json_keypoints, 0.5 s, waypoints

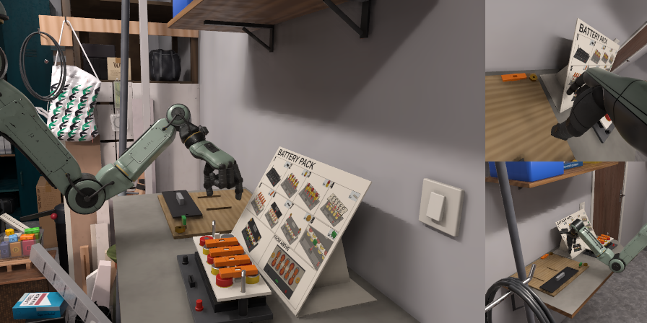R 526 -402 122, 8 -8 -99, -6 -100 7, 57, tips 19 4 149, 20 108 150, 8 53 89, -13 48 79. Base. Camera -422 -1006 453, 85 49 -20, 50 -87 2
{"arm": {"points": [516.2, -392.5, 241.1, 527.7, -363.0, 119.1, 523.4, -440.0, 124.6], "thumb": [19.4, 4.1, 148.6], "index": [19.7, 108.5, 150.0], "middle": [7.9, 52.6, 89.4], "ring": [-13.2, 48.1, 79.5]}, "base": [0.0, 0.0, 0.000]}

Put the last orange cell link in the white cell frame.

{"arm": {"points": [657.4, -453.9, 218.8, 707.0, -440.0, 103.7, 667.1, -506.1, 104.4], "index": [19.7, 108.3, 150.0], "middle": [7.9, 52.7, 89.5], "ring": [-13.2, 48.2, 78.9]}}
